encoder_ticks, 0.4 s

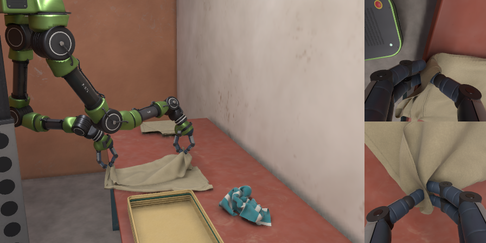R joints -9 26 70 -33 -74 -123, 667 -182 896, 0 0 -100, -71 71 1, 1, tips 0 -9 142, 12 9 145, -12 10 145. L joints -52 -18 111 -34 -54 -127, 345 -23 843, 15 -11 -98, 97 -19 17, 0, tips 0 5 142, 12 -8 145, -12 -8 145. Torso joints 698. Base. Camera -295 -1588 1539, 54 80 -28, 83 -56 0
1942,2344,2850,1675,1211,654,1,0,-9,142,12,9,145,-12,10,145,1457,1839,3313,1661,1432,598,0,0,5,142,12,-8,145,-12,-8,145,698,0,0,2048

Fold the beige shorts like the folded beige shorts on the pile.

1953,2339,2862,1673,1212,647,0,0,-2,140,12,3,143,-12,3,143,1457,1839,3313,1661,1432,599,0,0,-9,134,12,5,139,-12,5,139,698,0,0,2048
